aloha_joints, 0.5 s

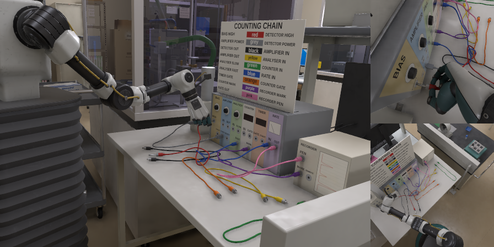R joints 43 -2 57 -24 -84 128, 649 -285 892, 59 16 -79, -35 -84 -42, 2, tips 15 34 107, 19 57 109, 6 45 63, -10 43 55, -22 42 51. Torso joints 380. Base. Camera -408 -1117 1266, 71 65 -27, 68 -73 3
[0.750, -0.039, 0.995, -0.426, -1.460, 2.239, 0.02, 0.015, 0.034, 0.107, 0.019, 0.057, 0.109, 0.006, 0.045, 0.063, -0.010, 0.043, 0.055, -0.022, 0.042, 0.051, 0.380, 0.000, 0.000, 0.000]

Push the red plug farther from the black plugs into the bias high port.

[0.765, -0.040, 0.981, -0.427, -1.460, 2.240, 0.00, 0.019, 0.043, 0.102, 0.020, 0.047, 0.103, 0.006, 0.045, 0.063, -0.010, 0.043, 0.055, -0.021, 0.042, 0.051, 0.380, 0.000, 0.000, 0.000]
